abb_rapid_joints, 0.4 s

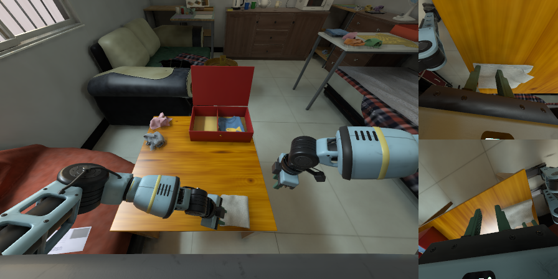R joints 125 51 -125 113 79 -59 -10, 446 -270 688, 0 1 -100, -96 27 0, 30. L joints 91 16 -112 96 53 -38 -11, 346 -58 559, -3 -48 -88, 96 -25 10, 35. Torso joints 331. Base. Head 0 50. Camera 215 0 1227, 64 0 -77, 0 -100 0
T_ROB_R: MoveAbsJ [125.3,51.1,-125.0,112.5,78.7,-58.6,-10.4], vmax, fine, tool0;
T_ROB_R: g_MoveTo 30.0;
T_ROB_L: MoveAbsJ [90.6,16.0,-112.4,96.2,52.7,-37.7,-11.3], vmax, fine, tool0;
T_ROB_L: g_MoveTo 34.5;
Set_torso [330.6];
Set_base [0.0,0.0,0.0];
Set_head [-0.1,50.0];

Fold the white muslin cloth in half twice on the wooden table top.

T_ROB_L: MoveAbsJ [91.4,16.6,-111.8,98.0,52.6,-38.9,-10.5], vmax, fine, tool0;
